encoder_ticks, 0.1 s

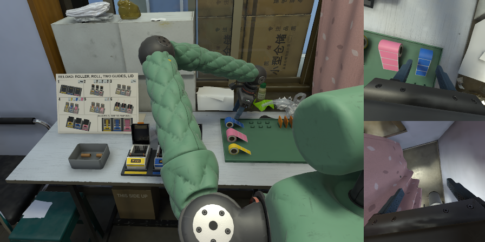R joints -29 128 28 94 122 -82 20, 755 -520 277, 0 0 -100, 0 -100 0, 110. L joints 117 21 -124 95 105 -84 153, 809 89 86, 1 34 -94, 100 -1 1, 61. Torso joints 457. Base. Camera -219 263 726, 83 8 -56, 6 -100 -4
1718,3501,2371,3116,3435,1117,2279,110,3382,2288,634,3123,3244,1098,3787,61,457,0,0,2048

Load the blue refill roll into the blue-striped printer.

1717,3501,2371,3116,3435,1117,2279,110,3380,2289,634,3124,3242,1099,3787,61,456,0,0,2048
